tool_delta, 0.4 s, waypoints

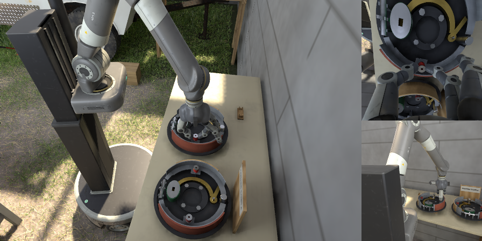R 60 713 598, 7 100 0, 100 -7 1, 14, tips 0 -20 175, 30 93 177, 0 18 178, -30 94 177. Base. Camera 827, 0 73 69, 100 0 0

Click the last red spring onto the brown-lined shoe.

R500499510501499500486t500512496i500501499m500481492r500499500 B499500500
